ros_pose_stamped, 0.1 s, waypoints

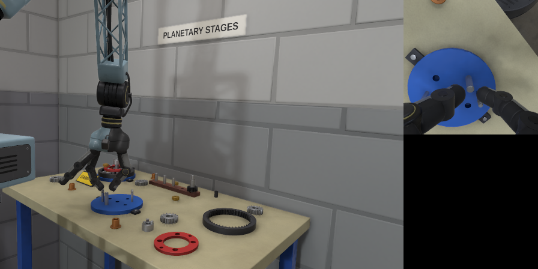R 522 -21 81, -3 6 -100, -41 91 6, 14, tips 0 -19 175, 30 119 162, 0 18 178, -30 119 162. Base. Camera -239 -569 348, 94 31 -11, 32 -95 5
pose: {position: {x: 0.5215, y: -0.0209, z: 0.0814}, orientation: {x: 0.209, y: -0.977, z: -0.030, w: 0.007}}
gripper: {position: 0.0136}
thumb: {thumb_x: 0.0000, thumb_y: -0.0191, thumb_z: 0.1753}
index: {index_x: 0.0303, index_y: 0.1188, index_z: 0.1620}
middle: {middle_x: 0.0000, middle_y: 0.0178, middle_z: 0.1783}
ring: {ring_x: -0.0303, ring_y: 0.1188, ring_z: 0.1620}
base: {forward: 0.0000, left: 0.0000, turn_left: 0.000}

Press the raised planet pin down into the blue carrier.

pose: {position: {x: 0.5215, y: -0.0209, z: 0.0803}, orientation: {x: 0.212, y: -0.977, z: -0.031, w: 0.001}}
gripper: {position: 0.0000}
thumb: {thumb_x: 0.0000, thumb_y: -0.0126, thumb_z: 0.1760}
index: {index_x: 0.0303, index_y: 0.1249, index_z: 0.1565}
middle: {middle_x: 0.0000, middle_y: 0.0091, middle_z: 0.1785}
ring: {ring_x: -0.0303, ring_y: 0.1249, ring_z: 0.1565}
base: {forward: -0.0003, left: 0.0000, turn_left: 0.000}
